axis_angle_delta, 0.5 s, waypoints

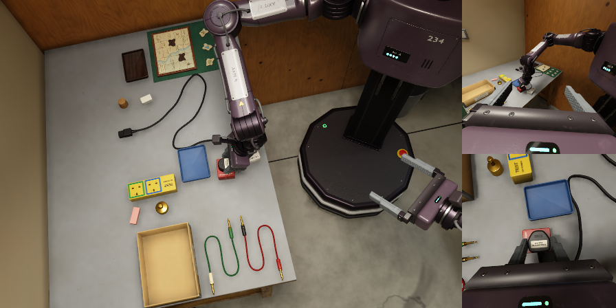R 471 -393 855, 22 -38 -90, -86 -50 0, 46. L 478 48 1211, -30 -92 -23, -95 31 -1, 110. Camera 893 -76 2147, -32 -23 -92, -42 91 -8

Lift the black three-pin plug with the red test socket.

right position: -0.5 0.2 4.7; rotation: -0.19 -0.97 0.17 0.3; gripper: 3.6
left position: -0.9 -5.9 -4.8; gripper: 7.5
